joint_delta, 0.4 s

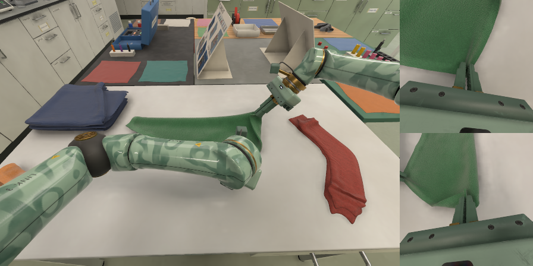R joints 106 36 -109 59 -67 84 -109, 628 -212 892, -5 57 -82, 99 10 0, 3. L joints 78 2 -86 109 81 -113 107, 416 -103 839, 36 -21 -91, -51 -86 -1, 6. Torso joints 239. Base. Head 0 48. Camera 188 0 1271, 67 0 -74, 0 -100 0

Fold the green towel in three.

R512504500513497503512497 L514516512520522497484499 B500500500 E500500
